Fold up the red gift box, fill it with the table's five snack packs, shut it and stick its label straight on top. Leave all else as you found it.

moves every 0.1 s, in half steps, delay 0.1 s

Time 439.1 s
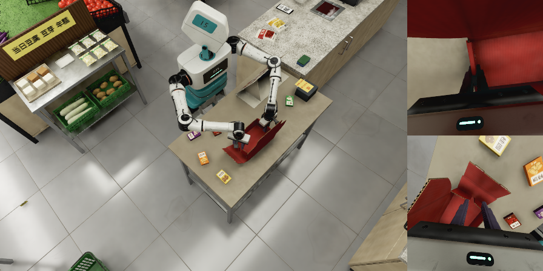C561 R531889434504600506405502533032e454816440 L582915478501600500425501434009e592824548

R474492475496436501500
R476494477496436501490
R476492475497436503500
R476492475497436503488e485490499
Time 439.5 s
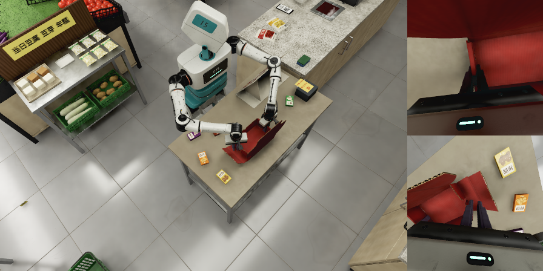C561 R525886428501600504401502484012e451816439 L582915478501600500425501434009e592824548

R473494471496436501500
R466498467496438501500
R453506457496458501500
R448512450498482500500
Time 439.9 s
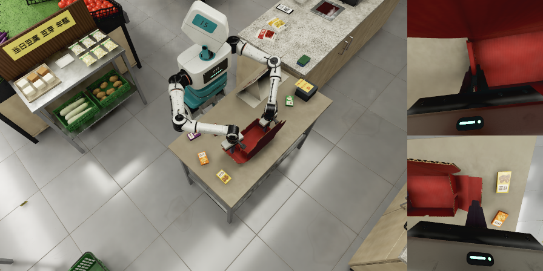C561 R519885422499600501420500440000e446815438 L582915478501600500425501434009e592824548

R463510465500494500500
hold
R502502498
hold
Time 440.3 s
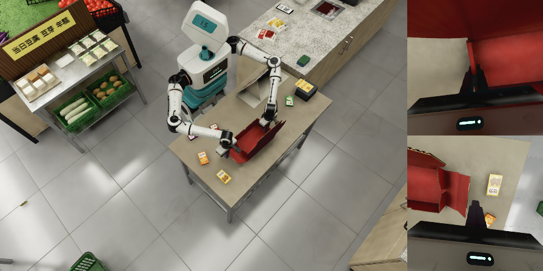C561 R511886416500600500426500433000e440816438 L582915478501600500425501434009e592824548

R500508498
R502532498
R501556496498502502500
R503558497
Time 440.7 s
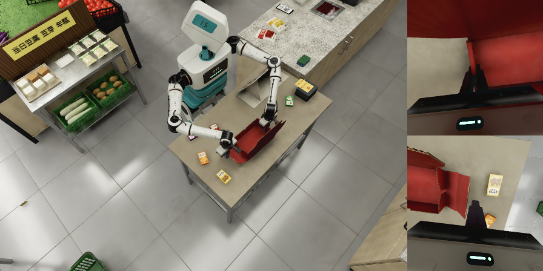C561 R511889415499600500426499433000e440817438 L582915478501600500425501434009e592824548

R508544500
R517522511500500498500
R528500522502500498514
R538480530502500498509
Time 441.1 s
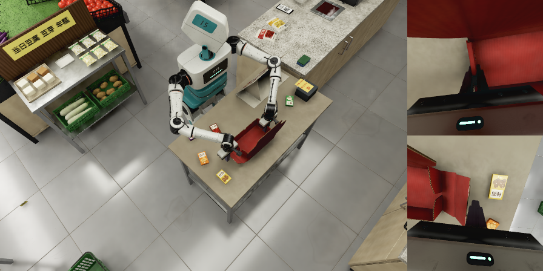C561 R513898416499600499425499434000e442821438 L582915478501600500425501434009e592824548

R545468537502500498529
R551468546505500495500e528484504
R554474547510500490537e521488503
R546486539513500487500
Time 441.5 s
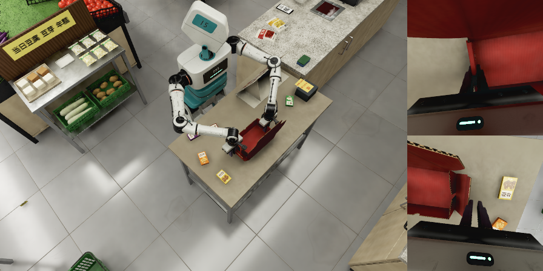C561 R522892425501600501425502434008e448819438 L582915478501600500425501434009e592824548

R538498530517500484540
R532512525516500482540
R530520524514500482535
R528530522514500482500
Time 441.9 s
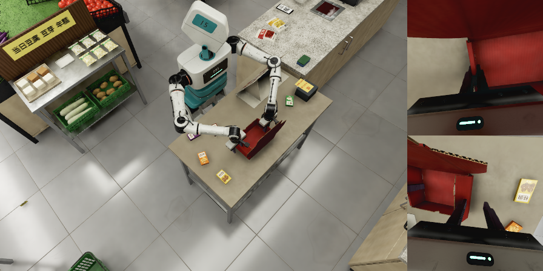C561 R531891432513598512426518435051e448820438 L582915478501600500425501434009e592824548

R522536517515500484523
R522536515513500487500
R527528520511500487490
R522520517
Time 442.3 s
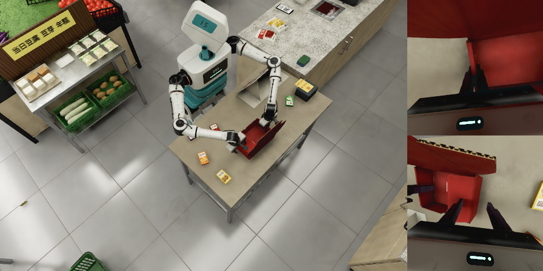C561 R536897437525594523429534438070e446827438 L582915478501600500425501434009e592824548

R513516511500500500489
R510512508
R502512500500500502493
R498510498
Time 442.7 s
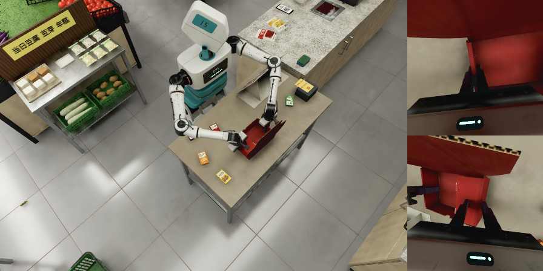C561 R539899440528593524430537439041e448829438 L582915478501600500425501434009e592824548

R495512495500500502492
R492514494498500502500
R494512493497500505494
R492514492494500508500
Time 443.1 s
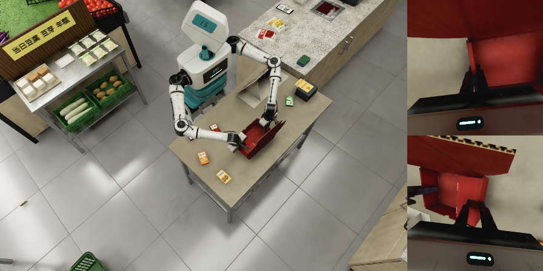C561 R539900439528593525430538439028e447829438 L582915478501600500425501434009e592824548

R494514493494500510500
R495516495492500510500
R495516497491500512500
R497516497491500512500
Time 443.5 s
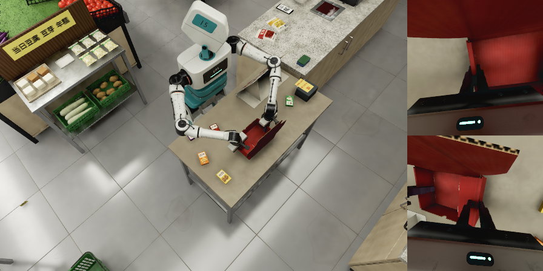C561 R538901438524595521429532437023e449828439 L582915478501600500425501434009e592824548

R498518498491500512503
R497524497489500513500
R498530498489500515505
R500538498489500515500
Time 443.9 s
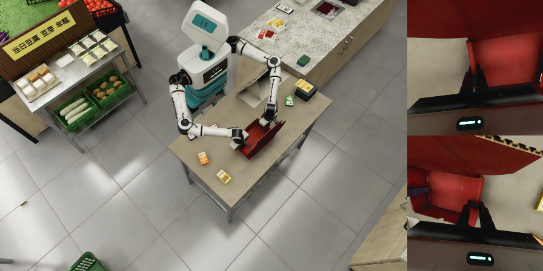C561 R538902439517598514427522435023e453827439 L582915478501600500425501434009e592824548

R500542498487500515500
R500542498489500515500
R500540498489500513500
R500532498490500510500
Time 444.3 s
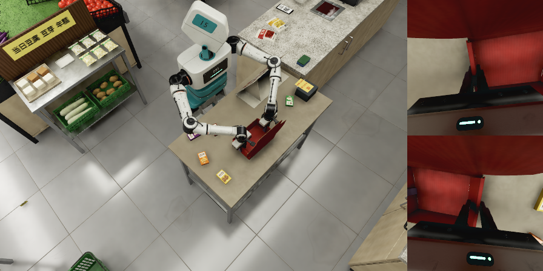C561 R539909439507600507426509434028e461828441 L582915478501600500425501434009e592824548

R500526498492500510492
R499518496
R497508495497500505485
R494502493497500503500
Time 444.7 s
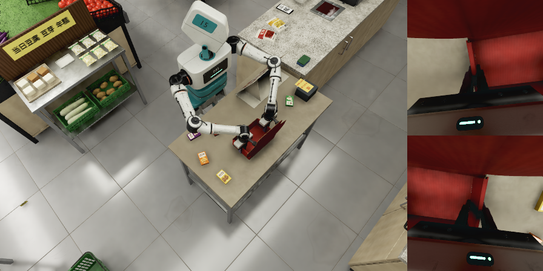C561 R539914439501600501425501434028e465829443 L582915478501600500425501434009e592824548

R494500493498500500481
R494502493
R500502498500500500497
R500500498
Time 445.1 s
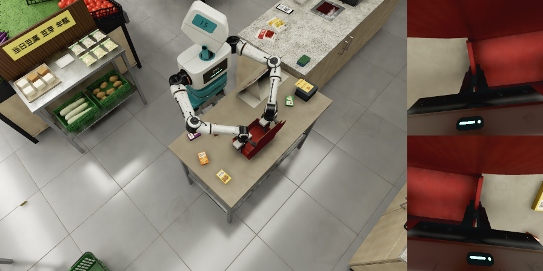C561 R537914438500600500425500434009e464829443 L582915478501600500425501434009e592824548

R499498496
hold
R499500496
R500510498
R500520498
R500528498
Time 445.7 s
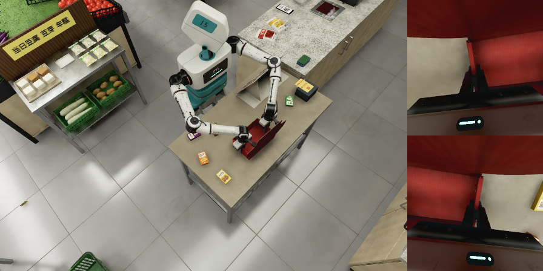C561 R537914438500600500425500434009e464829443 L582915477501600500425501434009e592824548

R500536498
R500538498
R498534498500500502500
hold
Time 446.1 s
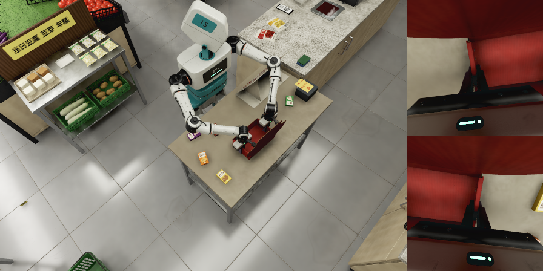C561 R537915438501600499425500434009e465829443 L582915477501600500425501434009e592824547

hold
R498516498 L498508502
R494504501 L493502506
R477502505e482486492 L476500512
R456502512e466490487 L456500516
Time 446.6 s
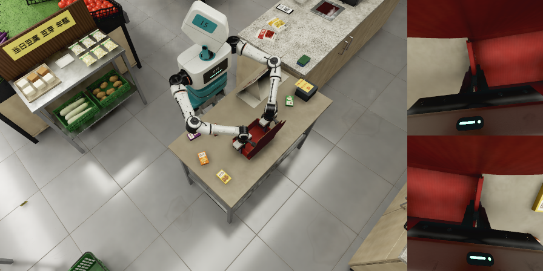C561 R537915438500600499425500433009e464829443 L582915478501600500425501433009e592824548

R446502514e456494486 L448500516
R448502514 L450502515e500488498
R448502516 L451502517
R452502513500502502517 L452500515500500502517
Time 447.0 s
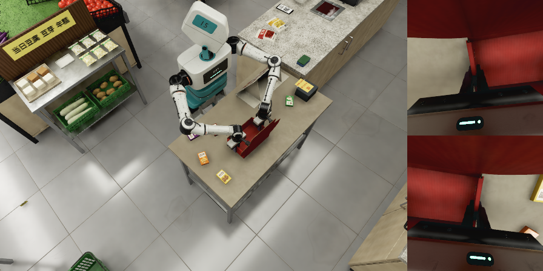C561 R527915441500600500425500433009e454827440 L571915481501600500426501433009e592822548

R469500507 L471500509
hold
L500502502502502500500
R500502500
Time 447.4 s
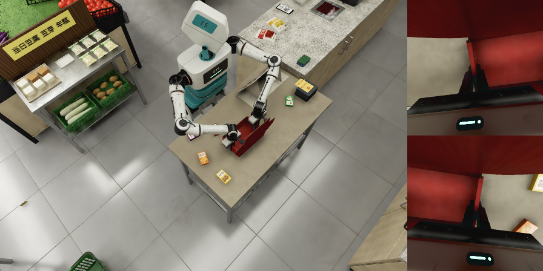C561 R520915443500600500425500434009e448826438 L565915483500600500426500433021e592821548

hold
R500494502 L500492498
R500456502 L500456498
R502420500498500502490 L500420498502500500490
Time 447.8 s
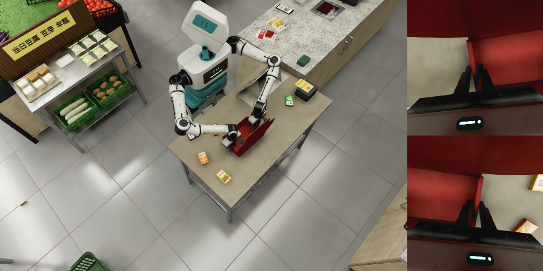C561 R520915443499600500425499434026e449826438 L565915483501600501425501434026e592821548

R500418502494500510500 L498416498508500492500
R503436503487500515500 L496436499513500485500e470456468
R502466502491500512500 L498466498509500488500e476470475
R500490500
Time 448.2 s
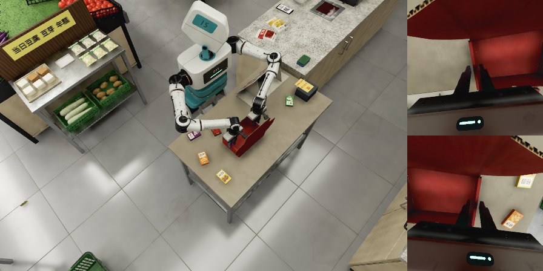C561 R521899443494600494425492434018e451818439 L564899483506600506425508434026e589812545

L500500500
R500502500500500500484 L500500498500500500484
hold
L500502500
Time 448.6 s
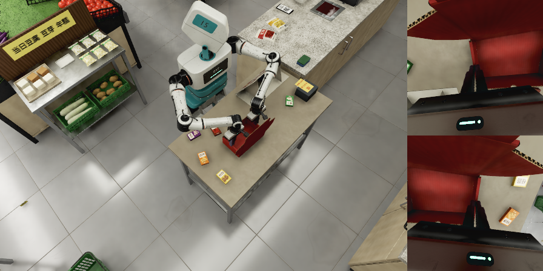C561 R521897443491599493425489434000e453817439 L564897483508599507426511434000e588811544

R500510500 L500510500
R500518500 L500520500
R500522500 L500524500
R500526500 L502528500
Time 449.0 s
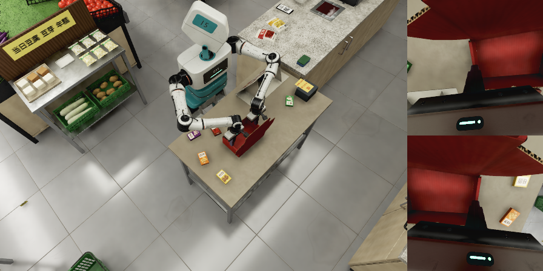C561 R521898443492599493425489434000e453817439 L564898482509599507426511434000e588812544

R500528498 L502528502502500502500
L502528502
hold
hold
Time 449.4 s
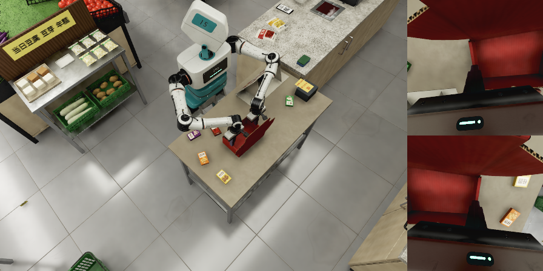C561 R521899443492599493425489434000e454818439 L564899482508599507426511434000e588812543

hold
hold
R500506498 L502506502
R492486494502506500523 L494484501500506500520
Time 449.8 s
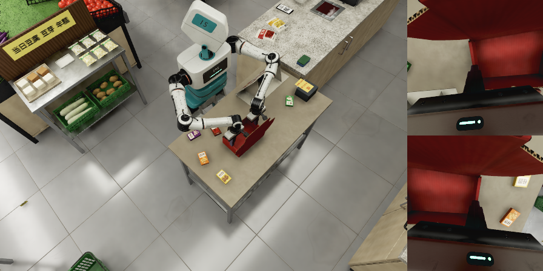C561 R521899443492599492425489434000e454818439 L564899482508599507426511434000e588812543

R461472466499534496500 L452466499497536503500
R427464441499566494540 L405454495493568506540e486470491
R410470428501580494535 L382458494492584508500e480474484
R417478423501582494535 L384464494492588508540e477484479
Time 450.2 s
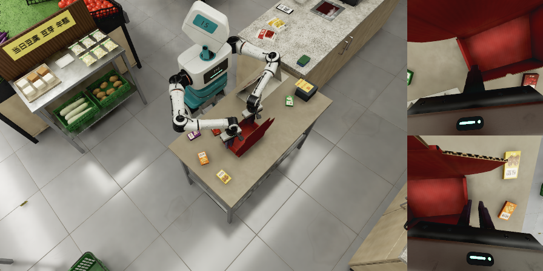C561 R513894436492600495411490456032e444816438 L554893482507600503410508456006e587809543

R442490417499580494500 L384472496492588508533e473494473
R469506411499580494522 L381482499492586508536e468502468
R498526402499578494500 L379502499494586510500e465514465
R519538395499578496522 L380518497494588510521e460528460
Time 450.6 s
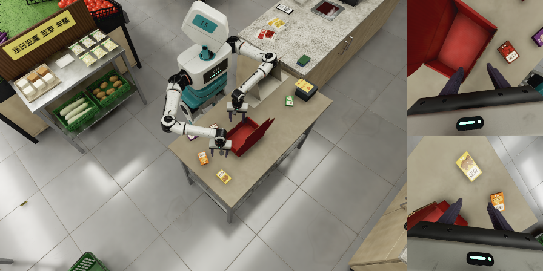C561 R499891418495600499401495516087e431816438 L528886481500600493402502521081e581807537

R530542397497574497500 L387526497492586508500e459530462
R531540403497570495500 L393530500492580508507
R522526435497546495500 L414548501494562508500
R511510475 L438568500495542505500
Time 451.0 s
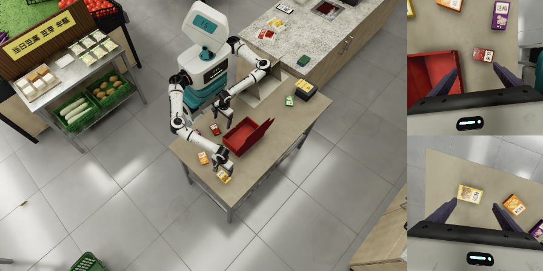C561 R504900396498600501426498568109e444822438 L502891481489599492435499576109e571813528

L466552502497522503500
L488520501498508502500
R500502500498500500500
hold
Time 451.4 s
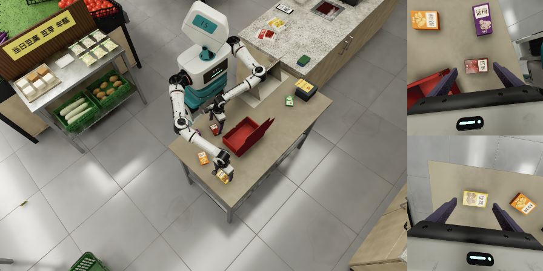C561 R505901392500600500431499573109e447823438 L493901481485599492452500588109e566820525

hold
R500500500
hold
hold
L500500502
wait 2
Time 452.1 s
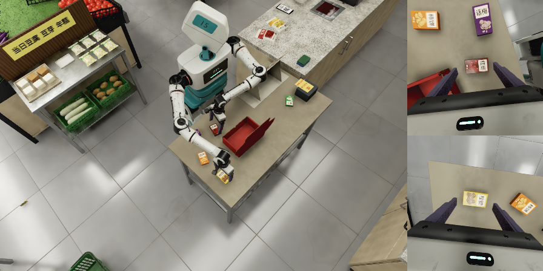C561 R505901392499600500431500573109e447823438 L494901481485599492452500588109e567820525

R500540500 L498538502500504500500
R500578500500500500494 L497576507498508500494
R500580500 L497576505e493534497
R502554500 L498554502500502500500
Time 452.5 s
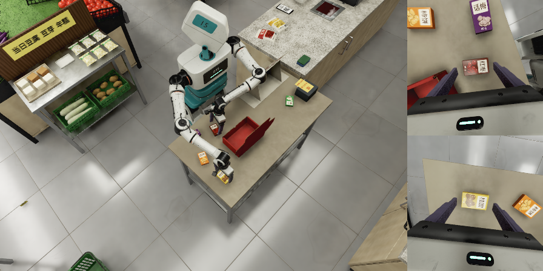C561 R505910393499600500431499573109e448827438 L493909482485598492455500589109e566825525

R500528500500500500504 L498528502500500500504
hold
hold
R500500500500500500470 L500500500500500500471
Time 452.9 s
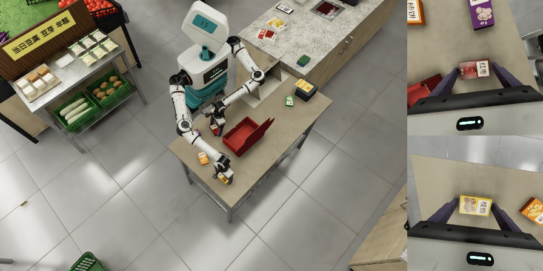C561 R505917392499600500431499573103e450831439 L493916482484598492455500590103e565828525

hold
hold
hold
hold
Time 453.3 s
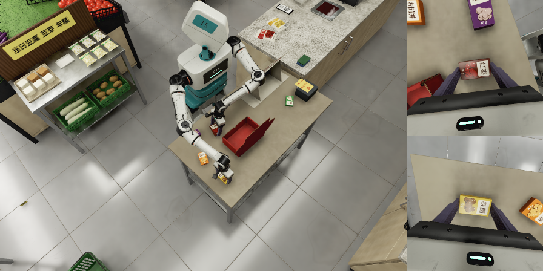C561 R505917392499600500431499573089e450831439 L493916482484598492455500590089e565828525

hold
R500494500 L500494500
R500466500 L500466500
R500434500 L502434500
R500418500 L500422500
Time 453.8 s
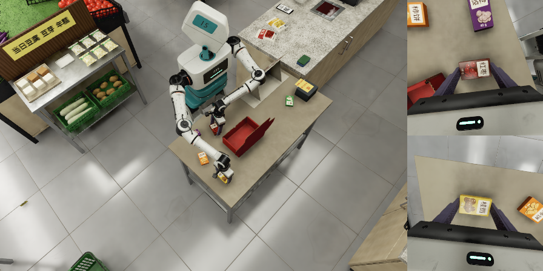C561 R505912392499600500431499573089e450829439 L493911482484598492455500590089e566827525

R500426500500500500500 L500426500
R500456500 L500456500
L500486500
R500500500
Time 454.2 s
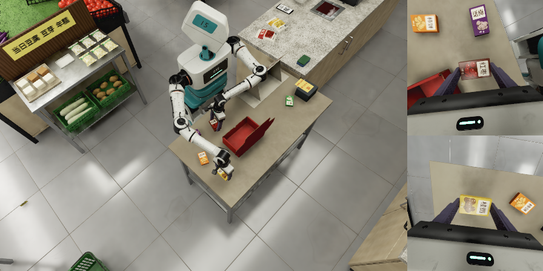C561 R505900392499600500431500573089e447822438 L493899482484598492455500590089e567820526

hold
R500496508
R498484546e465478498
R495470585
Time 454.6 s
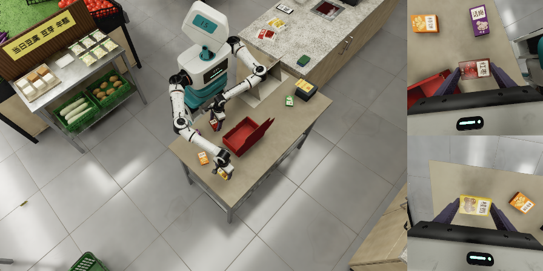C561 R505899394499600500431499573089e447822438 L493899482484598492455500590089e567820526

R493462606
R494462610
R499464611502502500500
R506468607
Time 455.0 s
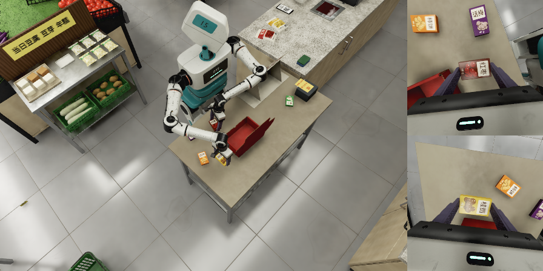C561 R504891417500600499431501573089e434816438 L493899482484598492455500590089e567820526

R529482598
R555498588
R576510581e572496500
R585518577502500500500e587498505
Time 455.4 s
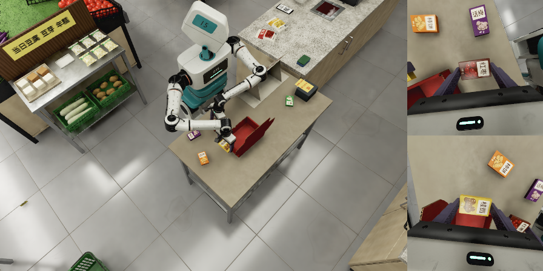C561 R513888437499600499432500573089e436814438 L493899482484598492455500590089e567820526

R584524571502502498500e586506509
R578530562e579512513
R557546544
R535566527
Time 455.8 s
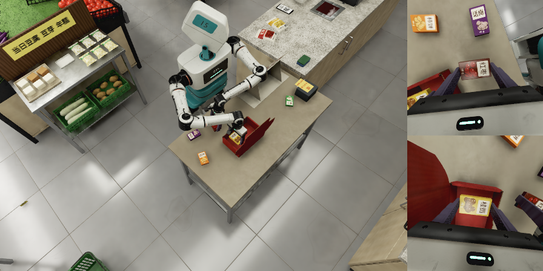C561 R530895452500600500433500574089e455814440 L493899482484598492455500590089e567820526

R517584511
R505590503
R500570500
R500542500
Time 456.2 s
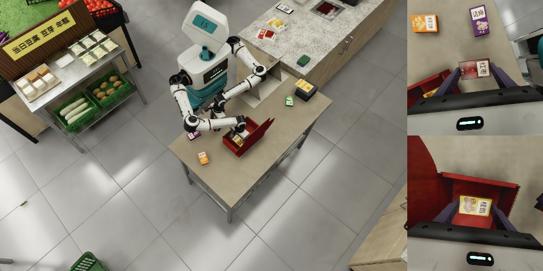C561 R533913455500600500433500574089e462823442 L493899482484598492455500590089e567820526

R500518500
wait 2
R500500500500500500514
R500500500500500500511
hold
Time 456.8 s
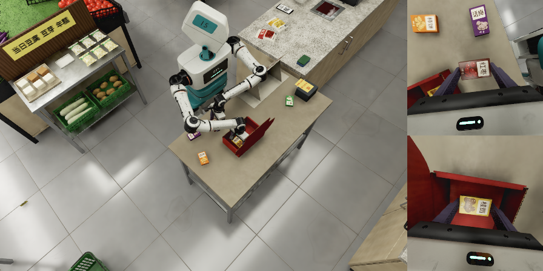C561 R533916455500600500433500574089e462826442 L493899482484598492455500590089e567820526

hold
R500494500
R500454500
R498410498
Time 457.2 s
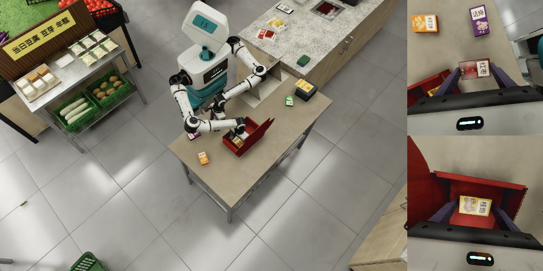C561 R533916455500600500433500574100e462826442 L493899482484598492455500590089e567820526

R482398492500492500500
R461414482500482502494
R436440470500468502500 L500500500
R413460460500454500496e407478486
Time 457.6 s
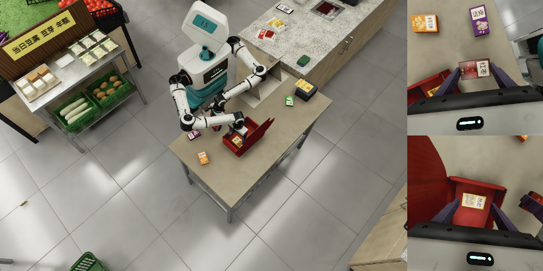C561 R529896453500600500428501569094e456817440 L493899482484598492455500590089e567820526

R399474453500446500500e393484491
R397482452500444502496 L504498499
R397498452500446502500 L539482491500496498500e524484515
R397516452500448502496 L578462484500490500500e546472531
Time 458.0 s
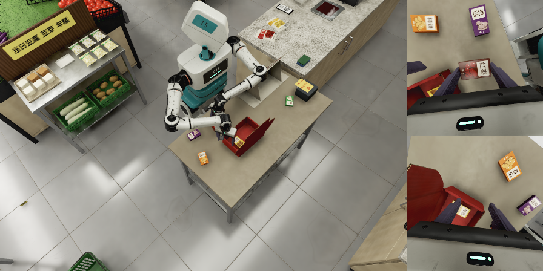C561 R508890443501600500407501537086e433814438 L493899482484598492455500590089e567820526

R397530452498448502500 L598454482500486500500
R399540453499448504496 L602458481500486500500
R399544453500448502500 L604466478500486500500
R403542454500450502500 L604480478502486500500
